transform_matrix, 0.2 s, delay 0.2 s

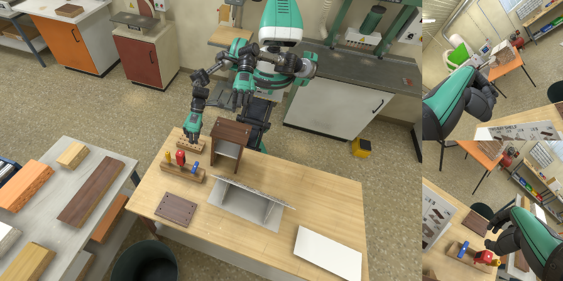R 664 -225 396, 4 2 -100, 100 0 4, 20, tips 15 29 124, 24 64 125, 6 64 125, -10 40 66, -22 39 60. L 658 -66 645, 43 5 -90, -89 -16 -43, 0, tips 21 -44 80, 17 -47 124, 6 -44 75, -10 -40 66, -22 -39 60. Base. Camera 1234 26 1209, -58 -18 -80, -33 94 3
right matrix: -0.005 0.999 0.042 0.664 1.000 0.004 0.022 -0.225 0.022 0.042 -0.999 0.396; gripper: 0.020; thumb: 0.015 0.029 0.124; index: 0.024 0.064 0.125; middle: 0.006 0.064 0.125; ring: -0.010 0.040 0.066; little: -0.022 0.039 0.060
left matrix: 0.163 -0.890 0.426 0.658 -0.986 -0.156 0.051 -0.066 0.021 -0.429 -0.903 0.645; gripper: 0.000; thumb: 0.021 -0.044 0.080; index: 0.017 -0.047 0.124; middle: 0.006 -0.044 0.075; ring: -0.010 -0.040 0.066; little: -0.022 -0.039 0.060
base: 0.000 0.000 0.000

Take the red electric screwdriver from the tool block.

right matrix: -0.005 0.999 0.043 0.663 1.000 0.004 0.022 -0.224 0.021 0.044 -0.999 0.397; thumb: 0.015 0.030 0.124; index: 0.024 0.063 0.125; ring: -0.010 0.040 0.065; little: -0.022 0.039 0.059
left matrix: 0.163 -0.891 0.424 0.659 -0.986 -0.156 0.052 -0.065 0.020 -0.427 -0.904 0.645; thumb: 0.022 -0.045 0.080; index: 0.017 -0.048 0.125; ring: -0.010 -0.041 0.066
base: 0.027 -0.008 0.000
